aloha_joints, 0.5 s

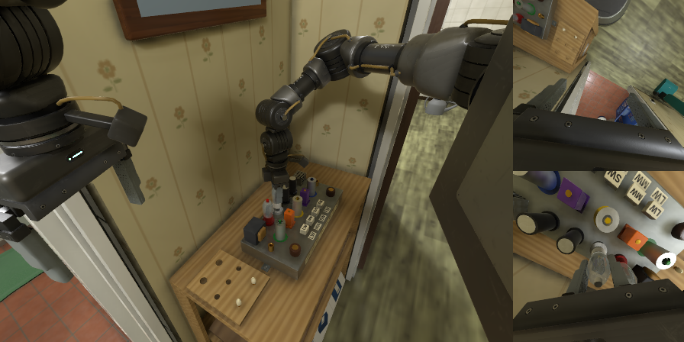R joints 86 55 -118 103 -60 -9 108, 447 -411 123, 0 0 -100, -47 88 0, 35. L joints 121 3 -111 78 -78 34 163, 559 62 453, 0 0 -100, 0 100 0, 110. Torso joints 874. Base. Camera 308 203 671, 26 -77 -58, -96 -28 -6
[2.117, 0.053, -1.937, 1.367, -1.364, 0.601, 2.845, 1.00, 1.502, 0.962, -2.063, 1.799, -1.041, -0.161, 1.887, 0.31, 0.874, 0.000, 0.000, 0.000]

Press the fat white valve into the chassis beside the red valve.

[2.117, 0.053, -1.937, 1.368, -1.364, 0.600, 2.846, 1.00, 1.482, 0.957, -2.064, 1.786, -1.024, -0.169, 1.877, 0.00, 0.874, 0.000, 0.000, 0.000]
